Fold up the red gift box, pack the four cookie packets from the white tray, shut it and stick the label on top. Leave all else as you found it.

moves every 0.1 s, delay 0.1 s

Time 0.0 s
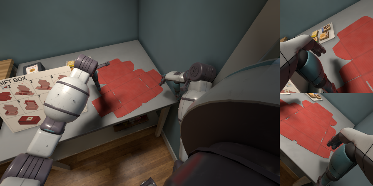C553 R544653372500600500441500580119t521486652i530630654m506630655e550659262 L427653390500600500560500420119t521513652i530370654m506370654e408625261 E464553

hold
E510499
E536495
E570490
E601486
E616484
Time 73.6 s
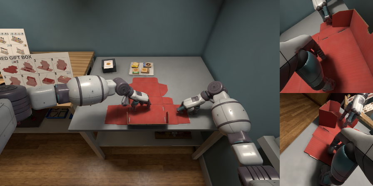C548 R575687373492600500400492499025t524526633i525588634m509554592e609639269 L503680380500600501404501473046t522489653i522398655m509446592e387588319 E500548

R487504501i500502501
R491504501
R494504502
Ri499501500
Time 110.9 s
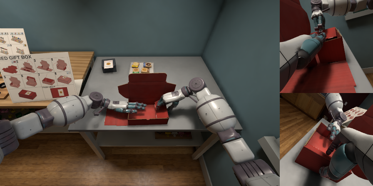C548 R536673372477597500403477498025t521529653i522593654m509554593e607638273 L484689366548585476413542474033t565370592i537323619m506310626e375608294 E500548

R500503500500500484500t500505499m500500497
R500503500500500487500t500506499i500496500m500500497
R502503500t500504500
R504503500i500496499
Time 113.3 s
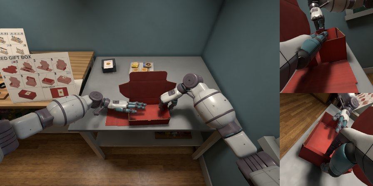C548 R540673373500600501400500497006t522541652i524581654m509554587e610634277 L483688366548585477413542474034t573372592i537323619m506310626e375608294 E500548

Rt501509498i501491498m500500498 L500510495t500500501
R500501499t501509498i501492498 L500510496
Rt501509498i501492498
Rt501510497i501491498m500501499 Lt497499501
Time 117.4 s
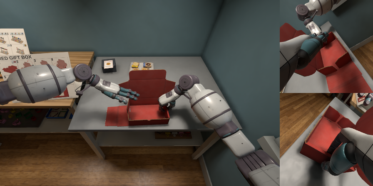C548 R540677373508600502400509497000t522545652i525571652m509556575e610634279 L466650370514599500401514497035t573372592i537323619m507310626e356573296 E500548

hold
L500503501
L501504501
hold
hold
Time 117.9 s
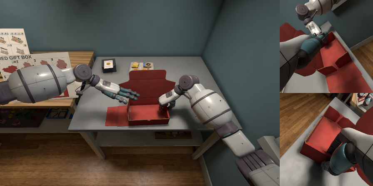C548 R540677373508600502400509497000t522545652i525571652m509556575e610634279 L466651370514599500401514497035t573372592i537323619m507310626e356573296 E500548

hold
Lt502501500i500501501
Lt516513508i496509510m499518515
Lt527547530i490525523m499575529
Lt509583551i487536527m500620497
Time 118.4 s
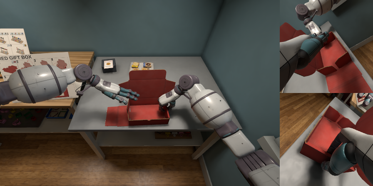C548 R540677373508600502400509497000t522545652i525571652m509556575e610634279 L466651370514599500401514497034t577375594i536326622m506315630e356573296 E500548

Lt463606553i490535521m503606452
Lt427596531i494524511m504555445
Lt439560509
Lt471528498i499504502m500503491
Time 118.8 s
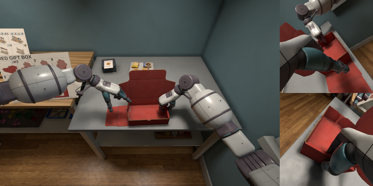C548 R540677373508600502400509497000t522545652i525571652m509556575e610634279 L466651370514599500401514497060t557485655i523366651m508443605e356573296 E500548

Lt493511497m500501494
Lt494504499
hold
R501510499498500500500t500505499i500498500m500500503 L499502501500500501500t495493501i499509502
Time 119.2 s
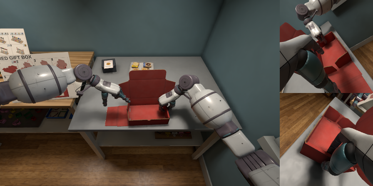C548 R540677373508600502400509497000t522545652i525571652m509556575e610634279 L466651370514599500401514497085t526514652i522370653m508446594e356573296 E500548

R502508499498498501500t500501500i500499500m500500501 L495502500t498489501i500512502
R502506500t500499500i500501500 L491503500500499502500t499489501i500512501e496494497
R502504500499498501500 L489503499t500490500i500510500e495494496
R502503499t500499500i500501500m500500501 L490502499500499502500t500491500i500509500
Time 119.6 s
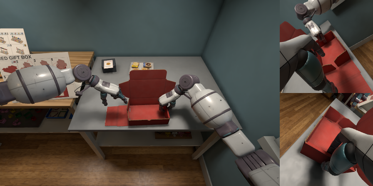C548 R540677373508600502400508495000t522544653i524571653m509557574e610634279 L464652369513599500401513497069t521503653i522383655m508446593e355572295 E500548

R502502499i500501500 L489504497t500490500i500510500
R501501499t500495500i499505500m500499503 L490504498t500490499i500511495
R501500500t500487500i498512501m500499507 L490506497499500501500t501490495i501511489
R500493500t500485500i498515501m500496512 L490507498499500502500t502489487i502509485
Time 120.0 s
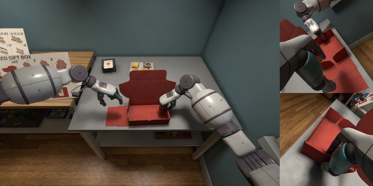C548 R541677372507600501400507494003t522542653i524574653m509556575e610634278 L460652368511599501401511496050t521491653i522396653m508446593e353571292 E500548

R500480499499500502500t500486500i498516501m499499517 L490508498t502490483i503508486
R500468499499501504500t500488501i499514501m499500511 L491508498500499501500t501495488i501503492
R499462499500501505500t499490501i499511501m499501506 L491508498500499501500t501496492i501503496
R496466498500504504500 L491508498t500498498i500500501
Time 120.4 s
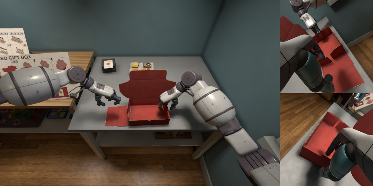C548 R541669372504600501400504495029t522525653i522593654m508554592e611632279 L456655367509600500401509495030t524478637i524408636m508446593e352571290 E500548

R488475497499510503500i500501500 L492510499500500501500t500496499i500502500m500500498
R481486496499516502500 L493511499t500500499i500501500m500500499
R477494495500519501500e489515487 L494511499t500501501i500499500
R477498494500520500500e487516485 L494511499t501497498i501503498m500500499
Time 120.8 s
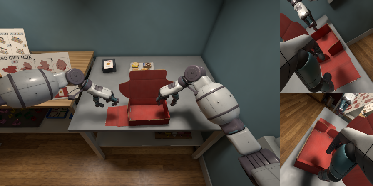C548 R536658372500600500400500508038t521518654i522598655m508554593e611633279 L452658367508600501400508495027t524475634i525409636m508446592e351572289 E500548

R477501494500519500500 L495511499t500499499i500500499m500500501
R477502495501519500500 L495510500
R477506494500519500500 L496512500
R480513495500518500500 L496513500
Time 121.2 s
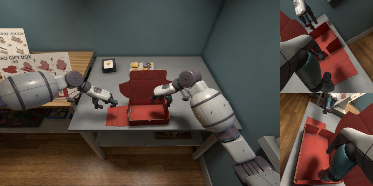C548 R527657369500600500406500534038t521518654i522598655m508554593e606638273 L450662367508600501400508495025t524474633i525410635m508446592e351573288 E500548

R484526497501513500500 L496512500e501502501
R490539498501508500500 L496511500e501501500
R496546499 L497511500e501503500
R500544499 L498509500e501504499
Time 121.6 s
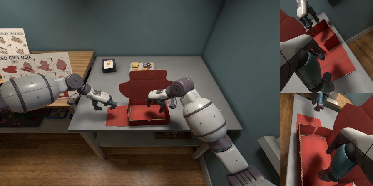C548 R520666368500600500415500552038t521518654i522598655m508554593e601644266 L448667367508600500400508495026t524474633i525409635m508446593e352575288 E500548

R501536499500500500500 L498507500e500503499
R500525500 L499502500500500499500e500501499
R500517500
R500513499
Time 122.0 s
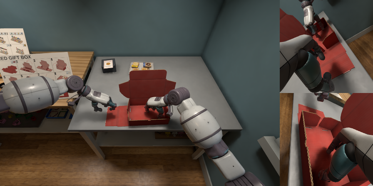C548 R520680368500600500415500553038t521518654i522598655m508554593e599647262 L448669367508600501400508495026t524474633i525409635m508446593e352576288 E500548

hold
Ri500501500
Rt501499499i500501500
hold
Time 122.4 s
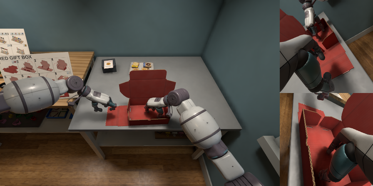C548 R520681369499600501415499553037t520518654i521598654m508554593e599647262 L448669368509600500401509495026t524474633i525409635m508446593e352576289 E500548

hold
Rt502500500
Ri500502501
L500498502
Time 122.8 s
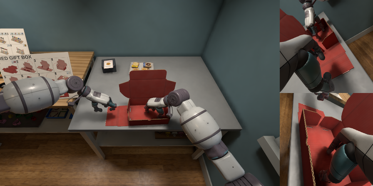C548 R520681369499600501415498553038t520518652i521598654m508554593e599647262 L448669367509600500401509495026t524474633i525409635m508446593e352576289 E500548

Rt502499501 L499497502
hold
hold
hold
